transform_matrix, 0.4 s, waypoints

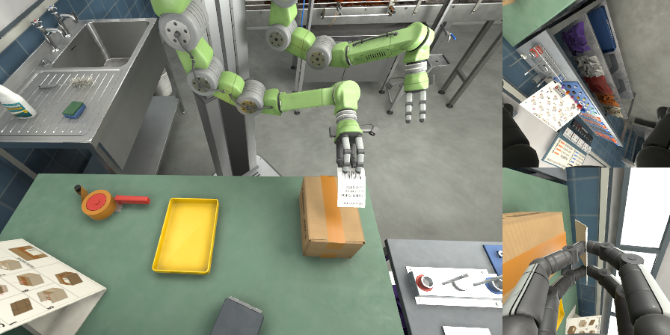R 624 -26 279, 73 -62 -30, 23 -19 95, 0, tips 18 -5 146, 18 6 146, -18 6 146, -18 -5 145. L 613 335 251, 57 -24 -79, -28 84 -46, 126, tips 19 101 127, 18 -101 129, -18 -101 130, -18 100 130. Base. Camera 801 -485 897, -48 32 -82, 61 79 -5
right matrix: 0.644 0.232 0.729 0.624 0.765 -0.189 -0.616 -0.026 -0.005 0.954 -0.299 0.279; gripper: 0.000; thumb: 0.018 -0.005 0.146; index: 0.018 0.006 0.146; middle: -0.018 0.006 0.146; ring: -0.018 -0.005 0.145
left matrix: -0.774 -0.279 0.568 0.613 -0.482 0.842 -0.244 0.335 -0.410 -0.463 -0.786 0.251; gripper: 0.126; thumb: 0.019 0.101 0.127; index: 0.018 -0.101 0.129; middle: -0.018 -0.101 0.130; ring: -0.018 0.100 0.130
base: 0.000 0.000 0.000

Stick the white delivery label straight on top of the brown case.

right matrix: 0.642 0.234 0.731 0.625 0.767 -0.190 -0.613 -0.027 -0.004 0.954 -0.301 0.279; thumb: 0.018 0.010 0.138; index: 0.018 -0.015 0.134; middle: -0.017 -0.016 0.133; ring: -0.017 0.012 0.136
left matrix: -0.775 -0.278 0.567 0.613 -0.479 0.844 -0.241 0.334 -0.412 -0.459 -0.787 0.250; index: 0.018 -0.103 0.128; middle: -0.018 -0.102 0.128; ring: -0.018 0.102 0.128
